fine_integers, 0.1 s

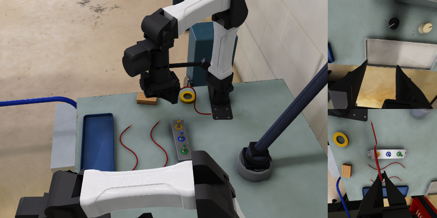R 234 -137 163, -4 8 -100, -32 94 9, 9. L 399 297 127, 0 0 -100, 0 100 0, 75. Camera 292 608 900, -2 -69 -72, -100 3 1
23428,-13744,16339,5070,-30722,-1342,928,39861,29698,12726,5,31400,-70,7500

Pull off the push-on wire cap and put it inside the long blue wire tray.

24089,-13390,17190,5974,-30977,-1461,575,39852,29689,12720,10,31403,-70,7500
